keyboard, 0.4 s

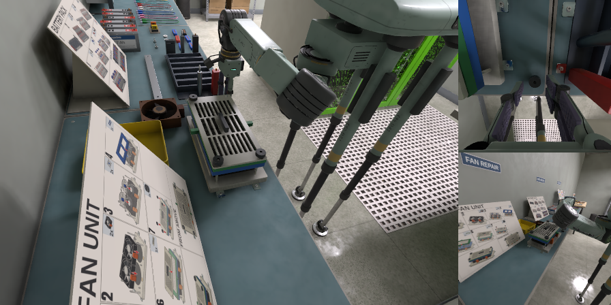R 34 470 774, 0 100 0, -32 0 95, 42. Base. Camera 513, 7 70 71, 100 -9 0

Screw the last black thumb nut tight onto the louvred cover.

> a1 f4
